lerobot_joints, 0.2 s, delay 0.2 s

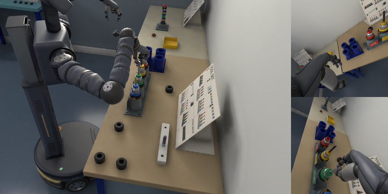R joints 98 61 -70 124 87 -81 35, 458 -186 245, 0 -3 -100, 87 50 -2, 0, tips 16 37 125, 17 58 125, 7 45 63, -10 43 56, -22 42 51. L joints -31 102 66 123 100 -80 31, 420 299 303, 0 0 -100, -96 26 0, 46, tips 15 -16 124, 24 -77 125, 6 -78 125, -10 -40 66, -21 -39 59. Torso joints 601. Base. Camera 108 -1230 937, 28 71 -65, 95 -31 6
{"right_j1.pos": 97.7, "right_j2.pos": 60.9, "right_j3.pos": -69.9, "right_j4.pos": 123.8, "right_j5.pos": 87.0, "right_j6.pos": -81.0, "right_j7.pos": 34.5, "right_grip.pos": 0, "right_thumb_x.pos": 15.6, "right_thumb_y.pos": 37.1, "right_thumb_z.pos": 124.5, "right_index_x.pos": 16.7, "right_index_y.pos": 58.1, "right_index_z.pos": 125.3, "right_middle_x.pos": 6.8, "right_middle_y.pos": 44.9, "right_middle_z.pos": 62.6, "right_ring_x.pos": -10.2, "right_ring_y.pos": 43.2, "right_ring_z.pos": 55.8, "right_little_x.pos": -21.9, "right_little_y.pos": 41.8, "right_little_z.pos": 51.0, "left_j1.pos": -30.9, "left_j2.pos": 102.4, "left_j3.pos": 66.5, "left_j4.pos": 123.0, "left_j5.pos": 100.2, "left_j6.pos": -80.4, "left_j7.pos": 31.3, "left_grip.pos": 48, "left_thumb_x.pos": 15.1, "left_thumb_y.pos": -16.3, "left_thumb_z.pos": 123.9, "left_index_x.pos": 24.1, "left_index_y.pos": -77.2, "left_index_z.pos": 125.0, "left_middle_x.pos": 6.0, "left_middle_y.pos": -77.9, "left_middle_z.pos": 125.1, "left_ring_x.pos": -10.1, "left_ring_y.pos": -40.4, "left_ring_z.pos": 66.1, "left_little_x.pos": -21.4, "left_little_y.pos": -38.9, "left_little_z.pos": 59.2, "t1.pos": 600.7, "forward.pos": 0.0, "left.pos": 0.0, "turn_left.pos": 0.0}

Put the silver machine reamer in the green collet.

{"right_j1.pos": 96.1, "right_j2.pos": 61.7, "right_j3.pos": -70.5, "right_j4.pos": 125.0, "right_j5.pos": 85.4, "right_j6.pos": -79.6, "right_j7.pos": 34.7, "right_grip.pos": 0, "right_thumb_x.pos": 17.0, "right_thumb_y.pos": 46.1, "right_thumb_z.pos": 121.9, "right_index_x.pos": 17.8, "right_index_y.pos": 49.1, "right_index_z.pos": 122.2, "right_middle_x.pos": 6.8, "right_middle_y.pos": 44.9, "right_middle_z.pos": 62.4, "right_ring_x.pos": -10.5, "right_ring_y.pos": 42.7, "right_ring_z.pos": 56.0, "right_little_x.pos": -21.4, "right_little_y.pos": 41.4, "right_little_z.pos": 51.6, "left_j1.pos": -30.9, "left_j2.pos": 102.4, "left_j3.pos": 66.5, "left_j4.pos": 123.0, "left_j5.pos": 100.2, "left_j6.pos": -80.4, "left_j7.pos": 31.2, "left_grip.pos": 49, "left_thumb_x.pos": 15.0, "left_thumb_y.pos": -16.4, "left_thumb_z.pos": 124.0, "left_index_x.pos": 24.1, "left_index_y.pos": -77.1, "left_index_z.pos": 125.0, "left_middle_x.pos": 6.0, "left_middle_y.pos": -78.3, "left_middle_z.pos": 124.9, "left_ring_x.pos": -10.1, "left_ring_y.pos": -40.4, "left_ring_z.pos": 66.1, "left_little_x.pos": -20.6, "left_little_y.pos": -39.0, "left_little_z.pos": 59.4, "t1.pos": 600.8, "forward.pos": 0.0, "left.pos": 0.0, "turn_left.pos": 0.0}
